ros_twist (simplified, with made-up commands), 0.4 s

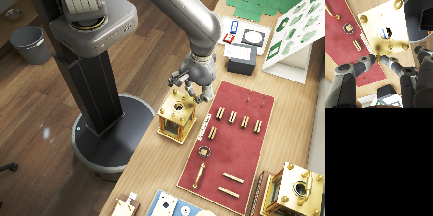R 525 58 182, 0 0 -100, -99 17 0, 11, tips 0 -20 175, 30 95 176, 0 14 178, -30 96 176. Base. Camera 799 -410 885, -38 41 -83, 75 66 -1

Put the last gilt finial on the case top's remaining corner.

twist: {linear: {x: -0.002, y: -0.002, z: -0.018}, angular: {x: 0.00, y: 0.00, z: 0.00}}
gripper: {position: 0.000}
thumb: {thumb_x: 0.000, thumb_y: 0.000, thumb_z: 0.000}
index: {index_x: 0.000, index_y: 0.000, index_z: 0.000}
middle: {middle_x: 0.000, middle_y: 0.000, middle_z: 0.000}
ring: {ring_x: 0.000, ring_y: 0.000, ring_z: 0.000}
cmd_vel: {linear: {x: 0.000, y: 0.000}, angular: {z: 0.000}}
